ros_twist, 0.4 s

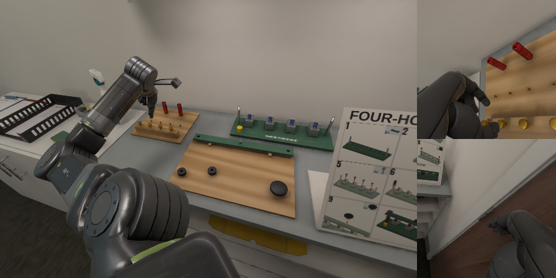R 346 -362 312, 0 0 -100, 100 0 0, 96, tips 15 -12 123, 21 106 124, 4 106 125, -13 107 122, -28 104 102. L 137 744 107, -23 8 -97, -35 -94 1, 17, tips 15 -25 124, 15 -69 126, 7 -43 74, -10 -41 66, -21 -39 59. Base. Head 62 39. Camera 69 77 494, 31 69 -66, 88 -47 -7

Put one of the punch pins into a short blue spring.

right_twist: {linear: {x: 0.000, y: 0.000, z: 0.000}, angular: {x: 0.00, y: 0.00, z: 0.00}}
right_gripper: {position: 0.096}
right_thumb: {thumb_x: 0.000, thumb_y: 0.000, thumb_z: 0.000}
right_index: {index_x: 0.000, index_y: 0.000, index_z: 0.000}
right_middle: {middle_x: 0.000, middle_y: 0.000, middle_z: 0.000}
right_ring: {ring_x: 0.000, ring_y: 0.000, ring_z: 0.000}
right_little: {little_x: 0.000, little_y: 0.000, little_z: 0.000}
left_twist: {linear: {x: -0.124, y: 0.088, z: -0.037}, angular: {x: 0.00, y: 0.03, z: 0.11}}
left_gripper: {position: 0.017}
left_thumb: {thumb_x: 0.000, thumb_y: 0.000, thumb_z: 0.000}
left_index: {index_x: 0.000, index_y: 0.000, index_z: 0.000}
left_middle: {middle_x: 0.000, middle_y: 0.000, middle_z: 0.000}
left_ring: {ring_x: 0.000, ring_y: 0.000, ring_z: 0.000}
left_little: {little_x: 0.000, little_y: 0.000, little_z: 0.000}
cmd_vel: {linear: {x: 0.000, y: 0.000}, angular: {z: 0.000}}
head: {pan: 0.00, tilt: 0.00}
